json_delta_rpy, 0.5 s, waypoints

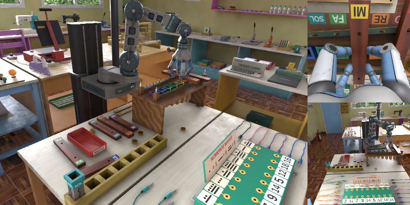R 455 216 237, 0 0 -100, 71 71 0, 52, tips 0 -34 156, 37 0 157, 0 37 157, -35 0 156. Base. Camera 1100 -846 642, -56 71 -44, 77 63 5

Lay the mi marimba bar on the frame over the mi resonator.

{"arm": {"position": {"x": 0.3, "y": -0.6, "z": -18.6}, "grip": 0.23, "thumb": {"thumb_x": 0.0, "thumb_y": 27.0, "thumb_z": -12.1}, "index": {"index_x": -42.0, "index_y": 3.0, "index_z": -24.0}, "middle": {"middle_x": -1.0, "middle_y": -41.0, "middle_z": -22.9}, "ring": {"ring_x": 39.0, "ring_y": 3.0, "ring_z": -21.0}}}
